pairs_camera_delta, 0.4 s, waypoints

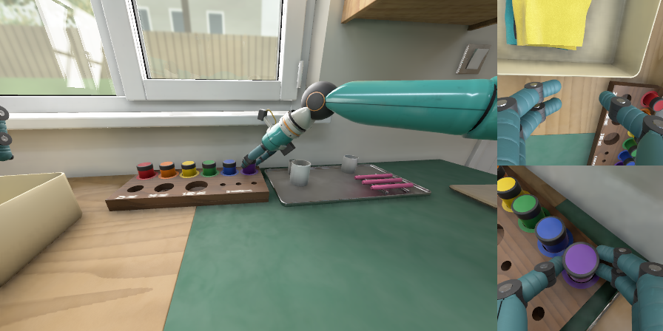R 6 -12 481, -58 49 65, 58 -31 75, 32, tips 0 -25 145, 12 25 147, -12 24 147. L -329 -4 196, -3 85 53, -20 -52 83, 42, tips 0 30 145, 12 -29 147, -12 -29 147. Base. Head -12 22. Camera 233, 0 -93 -37

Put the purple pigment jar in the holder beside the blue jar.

R: position x=+0 y=+5 z=+2 grip=-15 thumb thumb_x=+0 thumb_y=+8 thumb_z=-2 index index_x=+0 index_y=-8 index_z=-2 middle middle_x=+0 middle_y=-8 middle_z=-2 | L: grip=-1 thumb thumb_x=+0 thumb_y=+0 thumb_z=+0 index index_x=+0 index_y=-1 index_z=+0 middle middle_x=+0 middle_y=+0 middle_z=+0 | base forward=+0 left=+0 turn_left=+0.0 | head pan=+0.0 tilt=+0.1
